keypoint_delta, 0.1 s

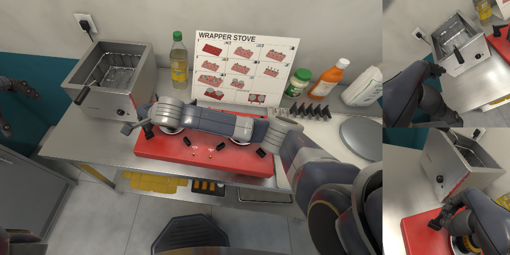R -159 538 344, -15 99 -2, -56 -7 83, 0, tips 15 41 123, 23 55 125, 6 55 125, -10 43 56, -22 41 51. L -423 354 270, 0 100 0, -8 0 -100, 96, tips 15 12 123, 21 -106 124, 4 -106 125, -13 -107 122, -28 -104 102. Base. Head -7 57. Camera 666, 0 84 54, 100 0 0

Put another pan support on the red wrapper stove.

R500501500t500499500i500500500m501500500r500500500l500500500 L500500500 B500500500
